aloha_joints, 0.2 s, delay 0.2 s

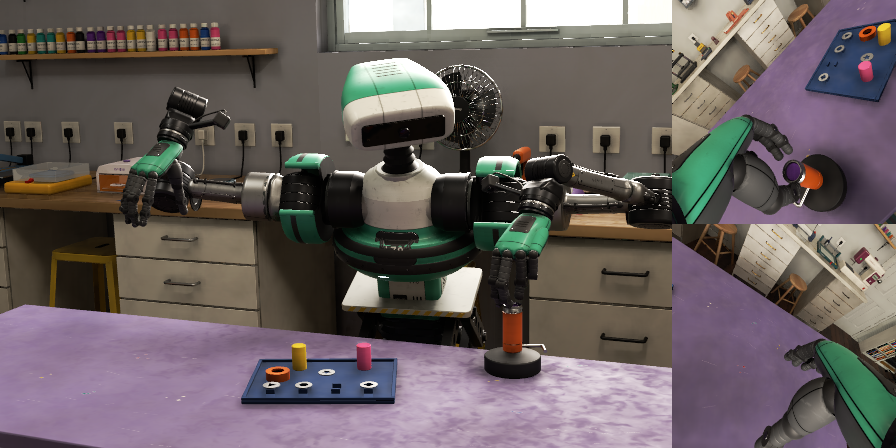R joints 132 87 -74 119 84 -101 45, 445 -365 1061, 0 0 -100, 96 -29 0, 96, tips 15 -12 123, 21 106 124, 4 106 125, -13 107 122, -28 104 102. L joints 123 82 -86 119 90 -71 19, 506 289 949, -1 0 -100, -94 35 0, 35, tips 15 -21 124, 24 -72 126, 6 -72 125, -10 -41 60, -22 -40 54. Torso joints 126. Base. Camera 2161 484 1401, -94 -28 -19, -28 96 -3
[2.141, 1.427, -1.505, 2.085, 1.571, -1.245, 0.338, 0.37, 0.015, -0.021, 0.124, 0.024, -0.072, 0.126, 0.006, -0.072, 0.125, -0.010, -0.041, 0.060, -0.022, -0.040, 0.054, 2.304, 1.516, -1.290, 2.080, 1.470, -1.755, 0.789, 1.00, 0.015, -0.012, 0.123, 0.021, 0.106, 0.124, 0.004, 0.106, 0.125, -0.013, 0.107, 0.122, -0.028, 0.104, 0.102, 0.126, 0.000, 0.000, 0.000]

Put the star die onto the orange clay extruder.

[2.145, 1.425, -1.500, 2.084, 1.576, -1.254, 0.338, 0.38, 0.015, -0.021, 0.124, 0.024, -0.072, 0.126, 0.006, -0.072, 0.125, -0.010, -0.040, 0.065, -0.021, -0.039, 0.058, 2.304, 1.516, -1.290, 2.080, 1.471, -1.755, 0.789, 1.00, 0.015, -0.012, 0.123, 0.021, 0.106, 0.124, 0.004, 0.106, 0.125, -0.013, 0.107, 0.122, -0.028, 0.104, 0.102, 0.126, 0.000, 0.000, 0.000]
